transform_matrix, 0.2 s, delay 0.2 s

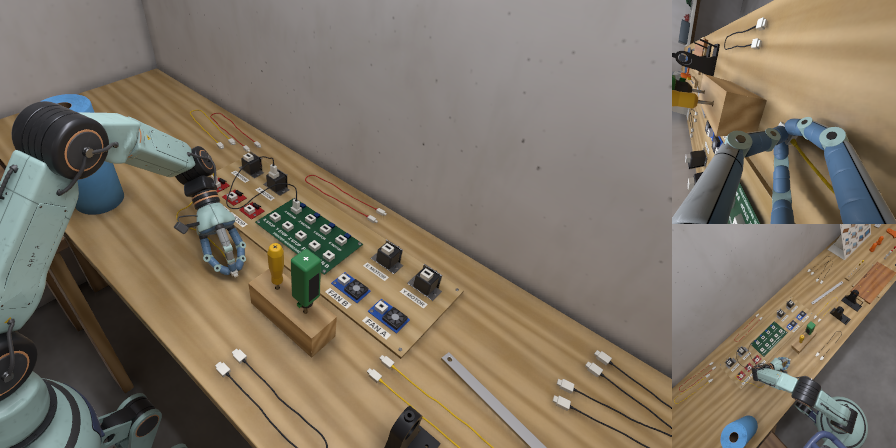R 417 -43 891, -22 -76 -61, 18 59 -79, 3, tips 0 -3 144, 12 3 146, -13 3 146. Base. Camera 61 -661 1679, 55 48 -69, 68 -73 4
matrix: -0.958 0.182 -0.220 0.417 0.285 0.587 -0.758 -0.043 -0.009 -0.789 -0.614 0.891; gripper: 0.003; thumb: 0.000 -0.003 0.144; index: 0.012 0.003 0.146; middle: -0.013 0.003 0.146
base: 0.000 0.000 0.000

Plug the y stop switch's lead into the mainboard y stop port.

matrix: -0.914 0.368 -0.170 0.422 0.385 0.659 -0.646 -0.043 -0.125 -0.656 -0.745 0.926; gripper: 0.004; thumb: 0.000 0.005 0.139; index: -0.013 -0.005 0.130; middle: 0.011 -0.005 0.131
